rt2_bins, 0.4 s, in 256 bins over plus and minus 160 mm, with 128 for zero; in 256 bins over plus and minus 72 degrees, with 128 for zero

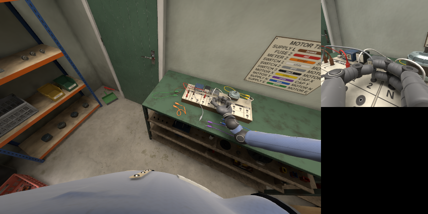R 828 -345 88, 98 20 -8, 19 -98 -6, 1, tips 0 -15 159, 15 5 160, -15 13 161. Base. Camera 129 7 755, 61 12 -79, 19 -98 -1

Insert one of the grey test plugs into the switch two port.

0 128 129 120 128 128 128 254 128 132 125 128 125 126 128 124 126 128 128 128
